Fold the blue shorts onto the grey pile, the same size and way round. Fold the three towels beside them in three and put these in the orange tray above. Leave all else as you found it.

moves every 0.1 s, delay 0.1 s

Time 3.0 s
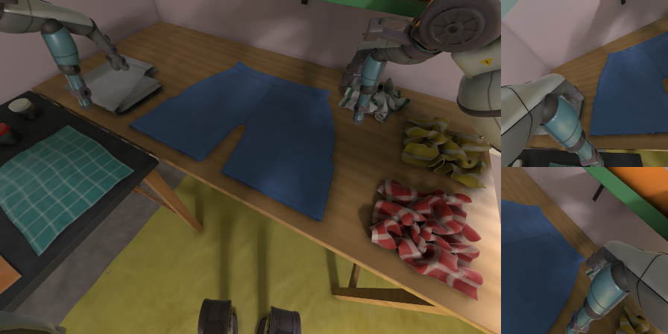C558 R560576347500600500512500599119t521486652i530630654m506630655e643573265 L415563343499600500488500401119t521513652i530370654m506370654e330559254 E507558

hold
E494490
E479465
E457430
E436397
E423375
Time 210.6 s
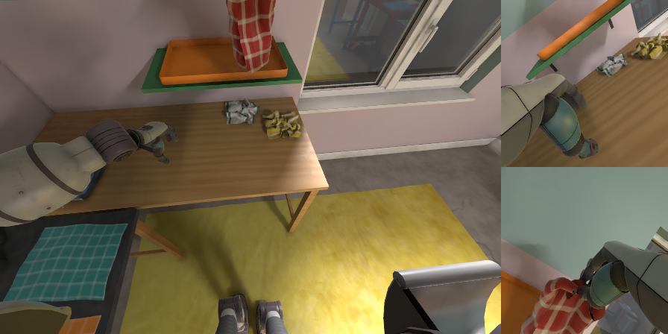C555 R498523421494577564492436576001t521550652i531570654m506572654e611515327 L418638366501598517493517402076t522490653i530394655m506394654e336584246 E494555

B538475501
B528481500
B516489500
hold
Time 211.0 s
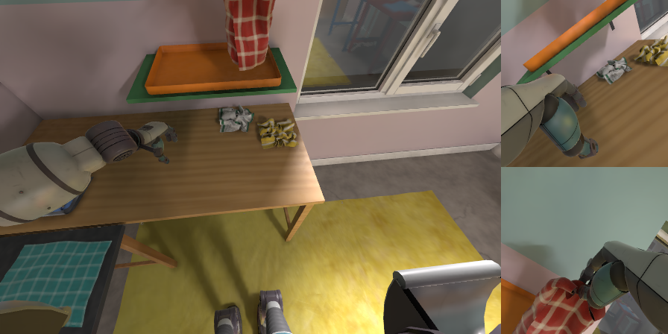C555 R498523421493577564492436576001t521550652i531570654m506572654e610515326 L418638366501599517493517402076t522490653i530394655m506394654e335584244 E494555

hold
hold
hold
hold
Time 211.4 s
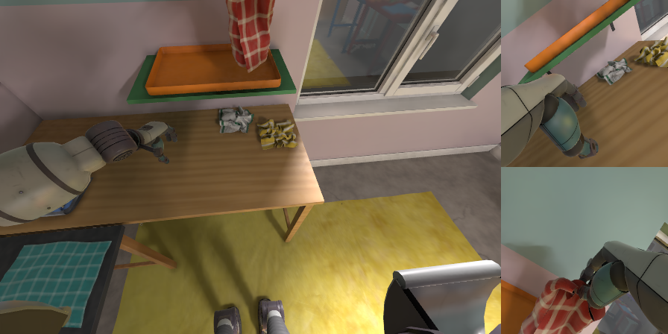C554 R498522421493576564492435576001t521550652i531570654m506572654e612515329 L418637367501598518493518402076t522490653i530394655m506394654e336584247 E494554

hold
hold
hold
hold
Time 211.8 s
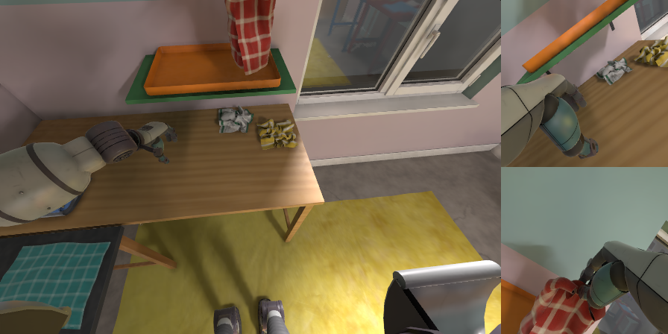C555 R498523421494577564492436576001t521550652i531570654m506572654e611515327 L418638366501599517493517402076t522490653i530394655m506394654e336584246 E494555

hold
hold
hold
hold
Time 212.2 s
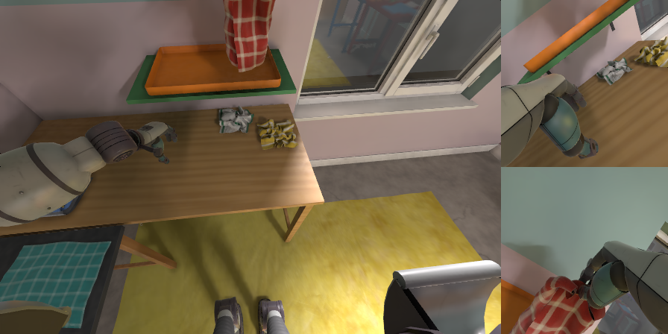C554 R498522421494577564492436576001t521550652i531570654m506572654e612516328 L418638367501598517493517402076t522490653i530394655m506394654e336584247 E494554

L500499500
hold
R500499499
hold
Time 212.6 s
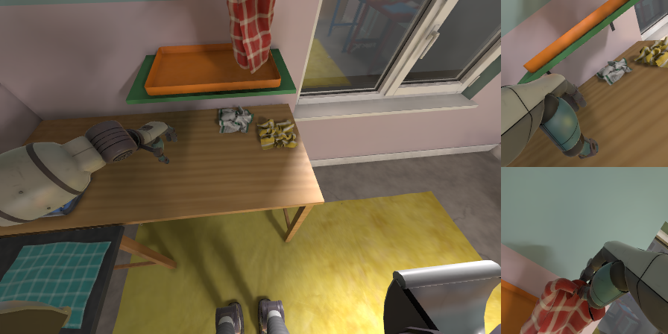C554 R498522421494577564492436576001t521550652i531570654m506572654e612515328 L418637367501598517493517402076t522490653i530394655m506394654e336584247 E494554

hold
hold
hold
hold
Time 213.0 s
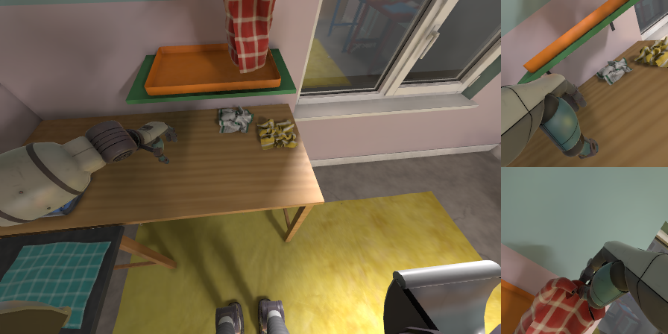C554 R498522421494577564492436576001t521550652i531570654m506572654e612515328 L418637367501598517493517402076t522490653i530394655m506394654e336584246 E494554

hold
hold
hold
hold
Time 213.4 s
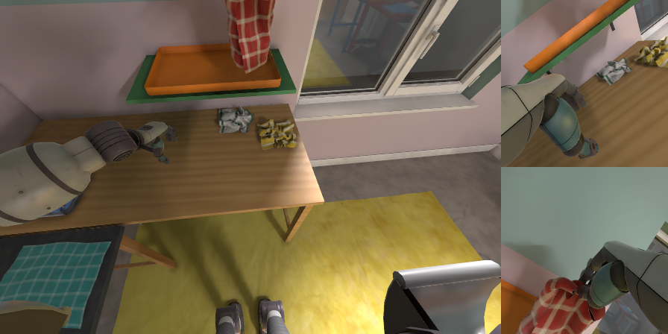C554 R498522421494577564492436576001t521550652i531570654m506572654e612515328 L418637367501598517493517402076t522490653i530394655m506394654e336584247 E494554

hold
hold
hold
hold
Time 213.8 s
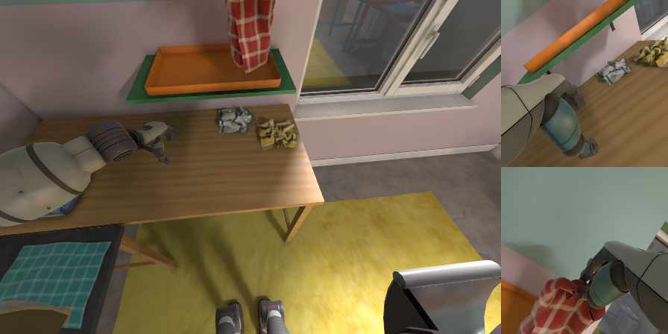C554 R498522421494577564492436576001t521550652i531570654m506572654e612515328 L418637367501598517493517402076t522490653i530394655m506394654e336584247 E494554

hold
hold
hold
hold
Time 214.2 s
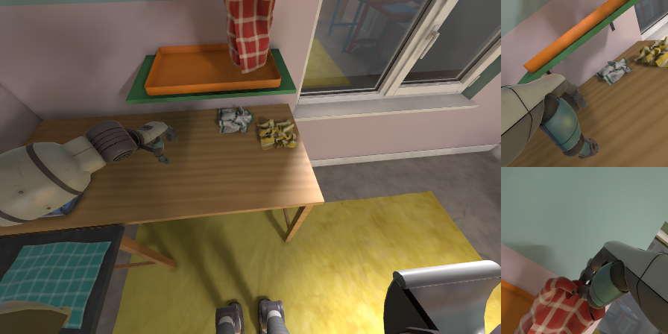C554 R498522421494577564492436576001t521550652i531570654m506572654e612515328 L418637367501598517493517402076t522490653i530394655m506394654e336584247 E494554

hold
hold
hold
hold
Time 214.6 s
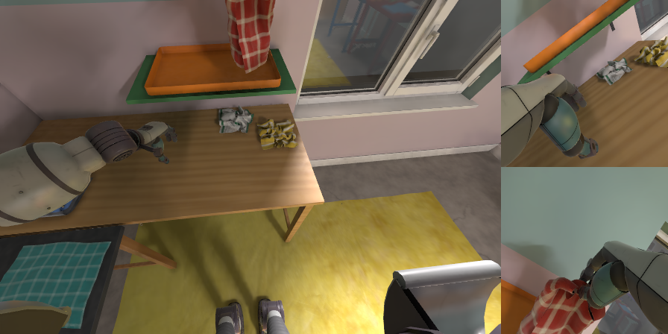C554 R498522421494577564492436576001t521550652i531570654m506572654e612515328 L418637367501598517493517402076t522490653i530394655m506394654e336584247 E494554

hold
hold
R500500507
R500500515
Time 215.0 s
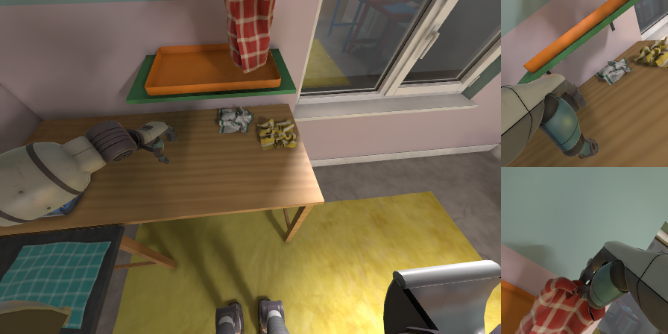C554 R498522421494577564492436576001t521550652i531570654m506572654e612515328 L418637367501598517493517402076t522490653i530394655m506394654e336584247 E494554

R501501525
R501501532e491502506
R501502539e488500507
R500501543
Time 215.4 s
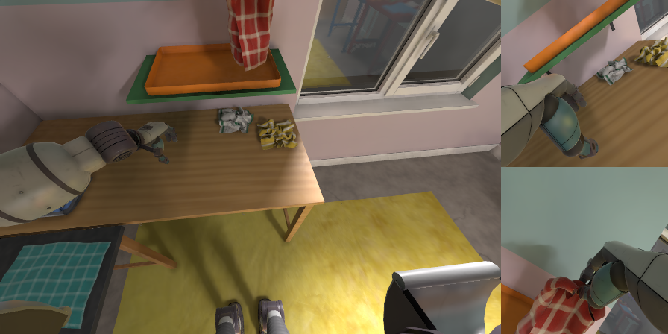C554 R498523430494577564492436576001t521550652i531570654m506572654e609517330 L418637367501598517493517402076t522490653i530394655m506394654e336584247 E494554

R500502544
R500504545e481506511
R499504545e479504511
R499503545e477503511
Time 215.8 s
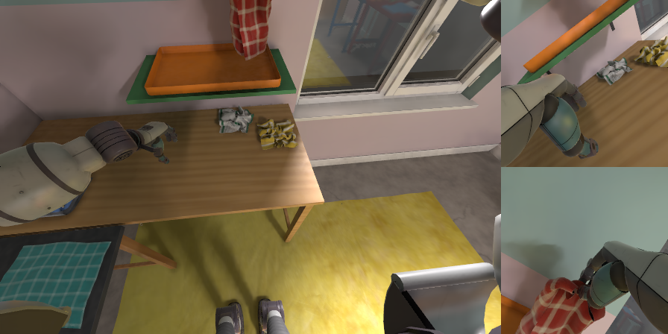C554 R498524449494577563492436577001t521550652i531570654m506572654e602518334 L418637367501598517493517402076t522490653i530394655m506394654e336584247 E494554

R498505545e475505512
R498506545e473505513
R497507545e471506513
R497507544e470506512
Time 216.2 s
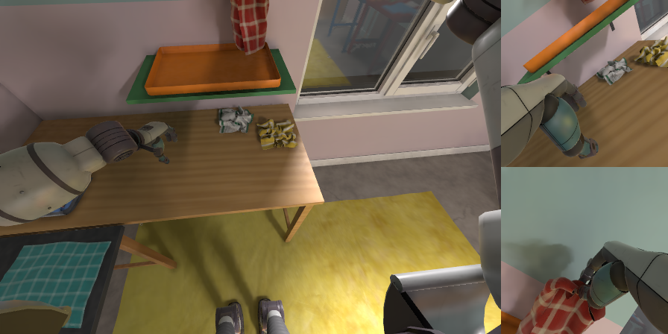C554 R497526467494577563492437577001t521550652i531570654m506572654e592519339 L418638367501598517493517402076t522490653i530394655m506394654e336584247 E494554

R497507540e470505511
R497507535e471505509
R498506528e476505507
R498503520e481504505
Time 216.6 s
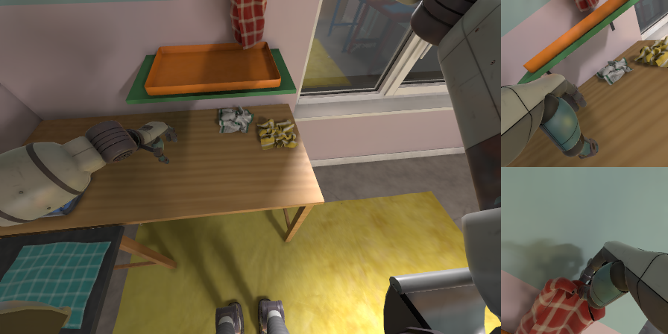C554 R497529481494577563492437577001t521550652i531570654m506572654e580520343 L418637367501598517493517402076t522490653i530394655m506394654e336584246 E494554

R499502511e490503503
Re496501501
hold
R501499499501501501500
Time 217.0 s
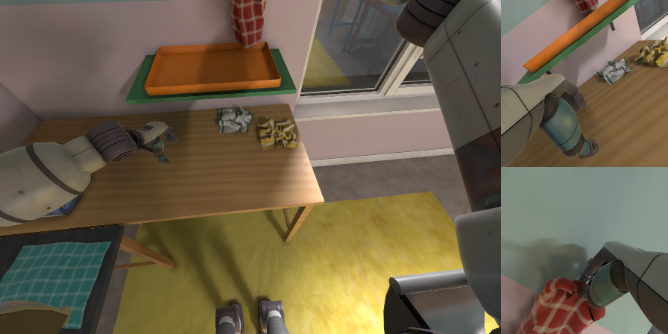C554 R496530487494577564492436577001t521550652i531570654m506572654e575521344 L418637367501598517493517402076t522490653i530394655m506394654e336584247 E494554

hold
hold
hold
R499504500
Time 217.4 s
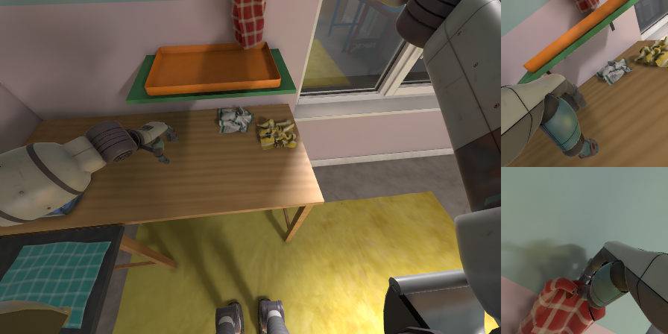C554 R496530487494576564493435576001t521550652i531570654m506572654e575522344 L418637367501598517493517402076t522490653i530394655m506394654e336584247 E494554

R500508499
R500514497500499499500
R501516496
R502518493499500500500
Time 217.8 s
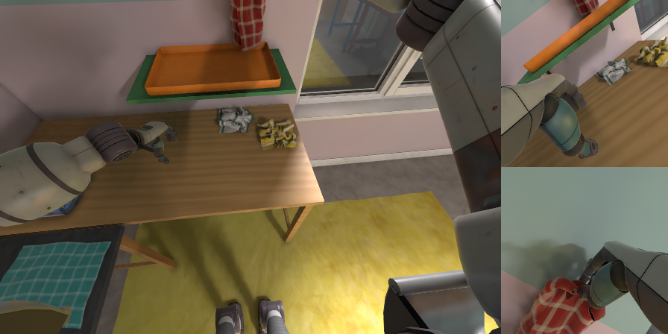C554 R496533486494576564492435576001t521550652i531570654m506572654e576523344 L418637367501598517493517402076t522490653i530394655m506394654e336584247 E494554

R501519490498500500500
R501517486e514504497
R502518483498500500500
R503517481498500500500
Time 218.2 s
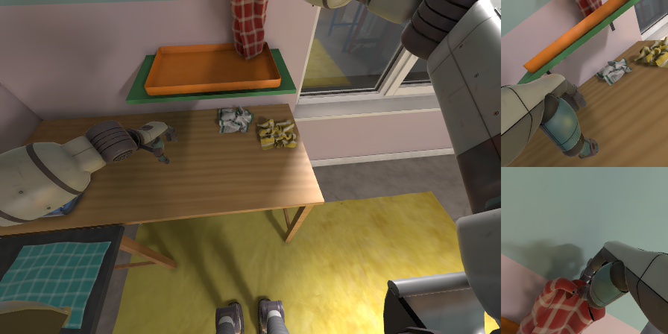C554 R497541482494577563492437577001t521550652i531570654m506572654e580527344 L418637367501598517493517402076t522490653i530394655m506394654e336584246 E494554

R503517481498500500500
R503518483498500500500
R502518485497500500500
R502518485497500499500e511503496
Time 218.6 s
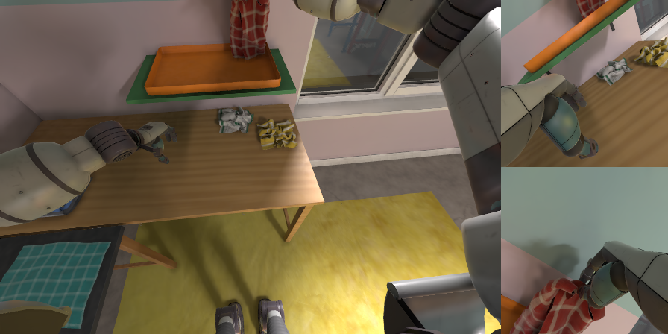C554 R498547474494579561492438578001t521550652i531570654m506572654e587530342 L418637367501598517493517402076t522490653i530394655m506394654e336584247 E494554

R501518485497500499500e511502496
R502519484497500500500e511504496
R502520485497500500500
R501516487497500500500
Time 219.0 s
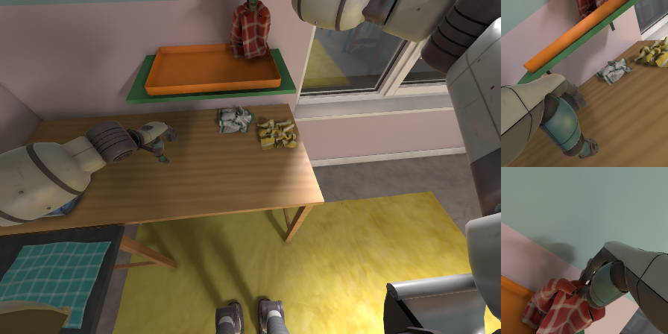C554 R498554469495581559492441580001t521550652i531570654m506572654e592531341 L418638367501598517493517402076t522490653i530394655m506394654e336584247 E494554

R502513489
R502512491498500500500
R501509493
R500504496
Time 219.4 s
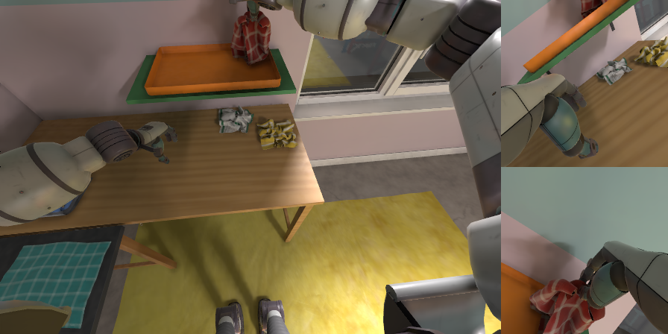C554 R499561464494583556492444582001t521550652i531570654m506572654e595534339 L418638367501598517493517402076t522490653i530394655m506394654e336584247 E494554

R500502499499500500500
hold
hold
hold
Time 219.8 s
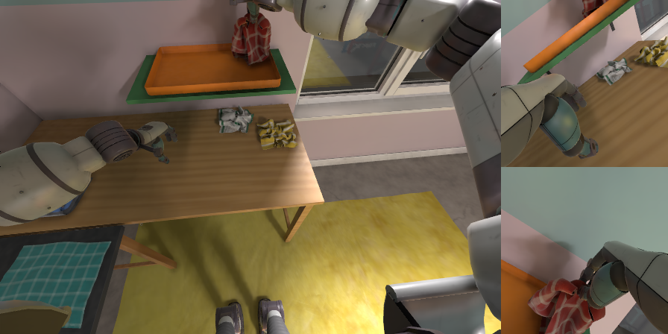C554 R499561463494583555492444583001t521550652i531570654m506572654e595535339 L418637367501598517493517402076t522490653i530394655m506394654e336584247 E494554

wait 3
R500503497
R500506493499500499500
R501510489498500499500
R502511487497500500500e507499497
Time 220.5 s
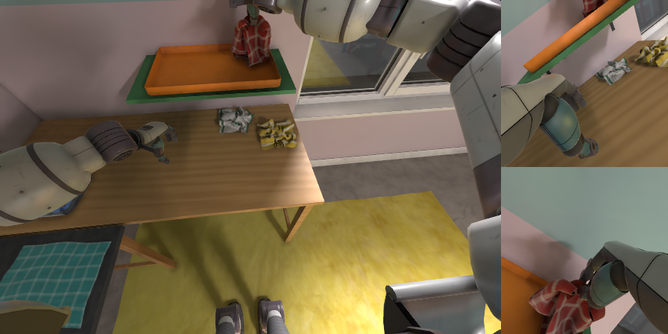C554 R499563461495584555491445583001t521550652i531570654m506572654e596535339 L418638367501598517493517402076t522490653i530394655m506394654e336584247 E494554

R502514485496500500500
R502516483495500500500t504526489
R502519483495500499500
R502519483495500499500
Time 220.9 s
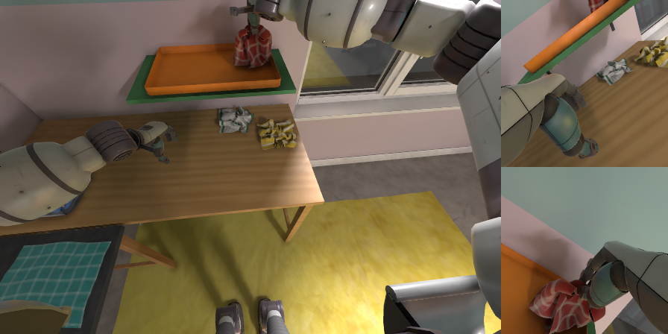C554 R500569455495586550491450586001t521550652i531570654m506572654e599536338 L418637367501598517493517402076t522490653i530394655m506394654e336584247 E494554

R502518484495500499500
R502519484494500499500e505500498
R502520485492500499500
R501520485492500500500
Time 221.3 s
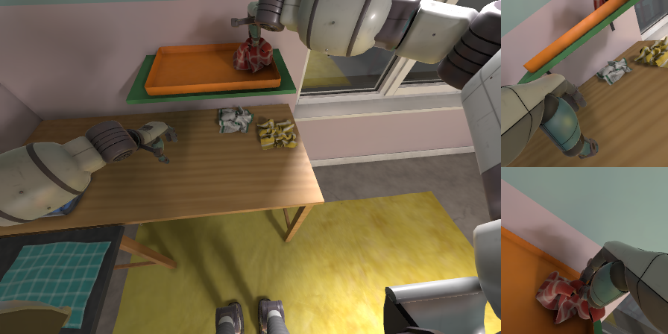C554 R501577448496590544491456589001t521550652i531570654m506572654e602537336 L418637367501598517493517402076t522490653i530394655m506394654e336584247 E494554

R502519486492500500500
R502521487492500499500
R502522488491500499500
R501522490490500499500e497500501
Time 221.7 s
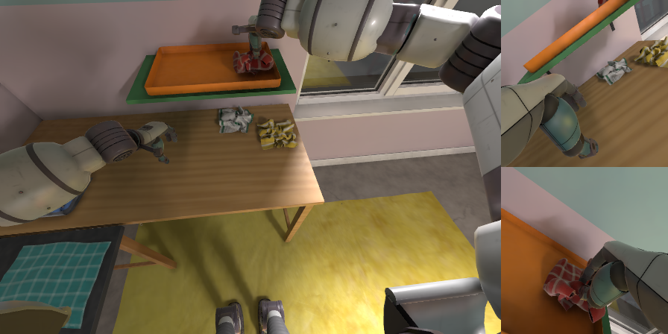C554 R501584443497594535490465593001t521550652i531570654m506572654e603538336 L418637367501598517493517402076t522490653i530394655m506394654e336584247 E494554

R501520492490500499500e496498502
R500516494491500499500
R500516495492500499500
R500512497494500499500
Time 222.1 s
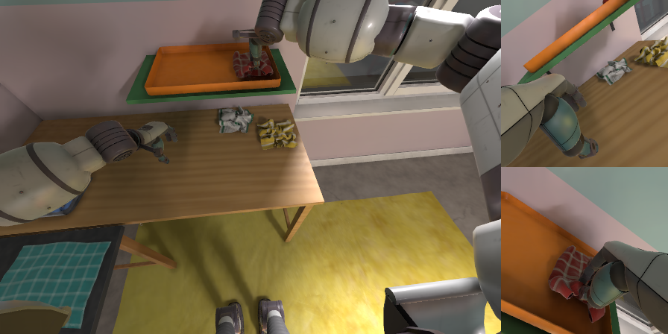C554 R502593439498598521490478597001t521550652i531570654m506572654e602539336 L418638367501598517493517402076t522490653i530394655m506394654e336584247 E494554

R500505499
hold
hold
hold
R500500500499500500500
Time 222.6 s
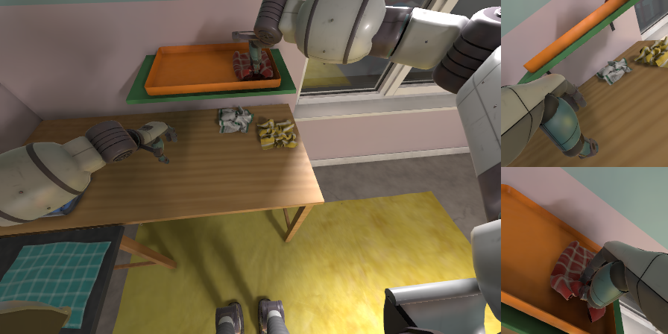C554 R502596438499598518490482598001t521550652i531570654m506572654e601539337 L418637367501598517493517402076t522490653i530394655m506394654e336584247 E494554

R500502500498500500500
R500503500497500500500
R500505500497500500500
R500505499496501500500
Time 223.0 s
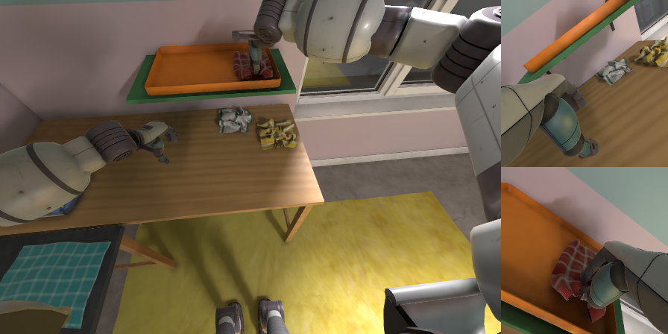C554 R502596438499599515490485598001t521550652i531569654m506572654e600539337 L418637367501598517493517402076t522490653i530394655m506394654e336584247 E494554

R501506499495501500500
R501505499495500500500
R500506500495500499500
R499505500496500499500
